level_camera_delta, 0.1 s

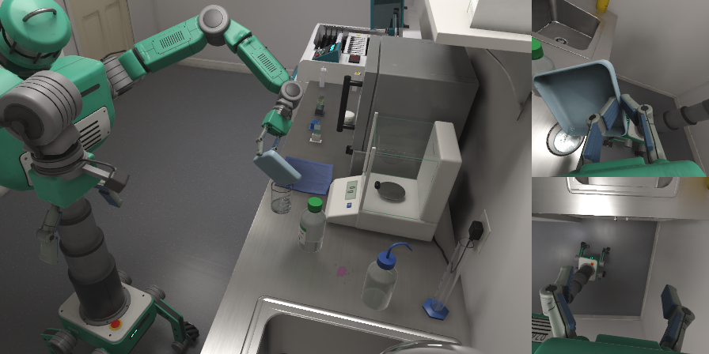R -275 460 451, 0 100 0, -42 0 -91, 116. L 4 671 985, -39 49 -78, -81 -58 4, 3. Base. Camera 897, 1 61 79, 100 -2 0

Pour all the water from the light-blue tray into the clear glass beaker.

R500500500 L509497514486500509497 B500500500
